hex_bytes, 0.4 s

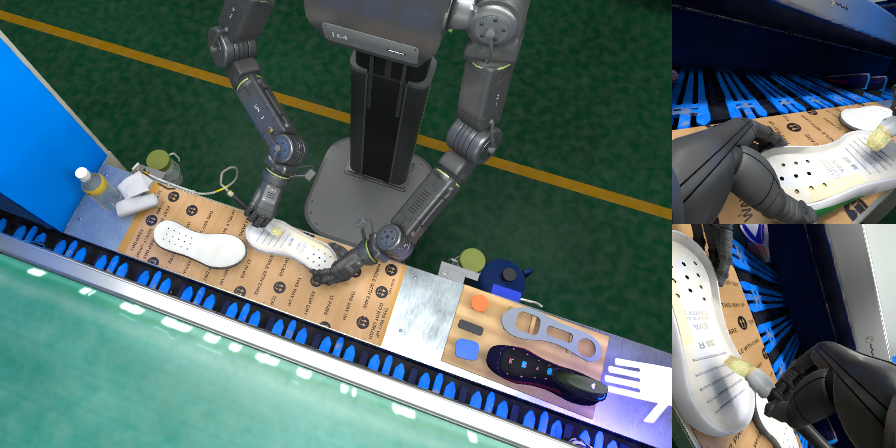R -214 1162 460, -47 87 -11, -12 -19 -97, 10, tips 15 25 105, 16 49 105, 3 45 105, -11 40 102, -23 42 92. L -59 1226 376, -66 65 39, 51 1 86, 70, tips 14 2 104, 19 -80 106, 4 -81 105, -10 -81 102, -23 -79 90. Base. Camera 1252, -2 93 36, 100 2 0

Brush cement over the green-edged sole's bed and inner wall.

97779F7FA7A67D3834FFF80080080080881280E7FA80B80E8097F77F08008008008008008008008008004FA7FB7E78007FD80D8028008008008008008007F1804804800800800
